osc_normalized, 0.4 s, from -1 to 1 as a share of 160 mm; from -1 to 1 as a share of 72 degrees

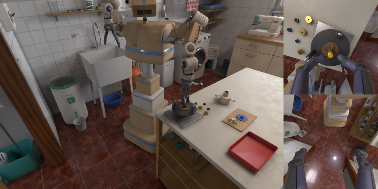R 337 -83 385, 0 0 -100, 0 100 0, 126, tips 0 -74 146, 0 74 147. L 367 541 134, 0 0 -100, 100 5 0, 34, tips 0 26 145, 0 -24 145. Base. Camera 1150 822 702, -66 -52 -55, -60 80 -5

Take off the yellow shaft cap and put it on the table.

[0.000, 0.000, 0.000, 0.000, 0.000, 0.000, -1.00, 0.000, 0.000, 0.000, 0.000, 0.000, 0.000, -0.003, 0.000, -0.080, 0.000, 0.000, 0.000, 0.70, 0.000, -0.017, 0.002, 0.000, 0.017, 0.001, 0.000, 0.000, 0.000]
